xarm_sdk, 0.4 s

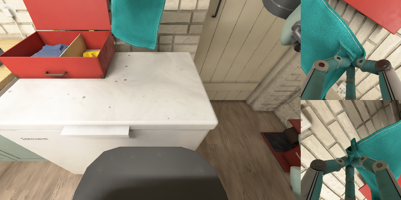R 778 -55 358, 88 5 -47, -26 88 -41, 4, tips 0 -12 144, 7 5 142, -9 3 143. L 777 121 358, 88 -5 -47, 26 88 40, 4, tips 0 10 143, 8 -5 142, -9 -6 143. Base. Head 0 48. Camera 105 0 401, 66 0 -75, 0 -100 0
right.set_servo_cartesian([777.9, -54.8, 358.4, -139.0, 51.9, -129.2])
right.set_gripper_position(21)
right.move_thumb(0.0, -11.8, 144.0)
right.move_index(7.0, 4.6, 142.4)
right.move_middle(-8.7, 2.5, 143.1)
left.set_servo_cartesian([776.9, 121.5, 358.5, 139.3, 51.8, 129.5])
left.set_gripper_position(26)
left.move_thumb(0.0, 10.4, 143.1)
left.move_index(7.8, -4.5, 142.0)
left.move_middle(-9.3, -5.9, 143.1)
base.move(0.0, 0.0, 0.0)
head.move(0.0, 48.0)

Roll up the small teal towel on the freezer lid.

right.set_servo_cartesian([778.0, -55.2, 358.6, -139.0, 51.9, -129.2])
right.set_gripper_position(83)
right.move_thumb(0.0, 7.8, 131.8)
right.move_index(-16.1, -8.9, 124.3)
right.move_middle(16.4, -9.7, 123.7)
left.set_servo_cartesian([776.9, 121.9, 358.5, 139.2, 51.8, 129.4])
left.set_gripper_position(67)
left.move_thumb(0.0, -7.7, 131.7)
left.move_index(-14.7, 7.9, 124.4)
left.move_middle(14.7, 7.8, 124.7)
